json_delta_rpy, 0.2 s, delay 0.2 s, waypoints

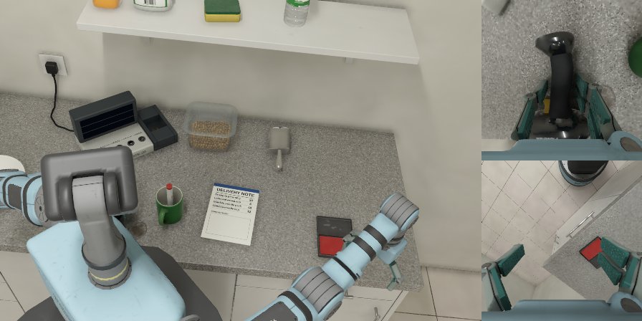R 553 -212 216, 0 0 -100, 0 100 0, 120. L 227 419 33, 11 28 -95, 59 -79 -17, 49. Camera -112 -396 1228, 48 47 -75, 75 -65 7

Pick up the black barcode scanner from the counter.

{"right": {"position": {"x": 0.0, "y": 0.2, "z": 0.2}}, "left": {"position": {"x": 0.2, "y": 0.1, "z": 1.0}, "rotation": {"roll": -0.1, "pitch": -0.4, "yaw": 0.3}, "grip": 0.12}}
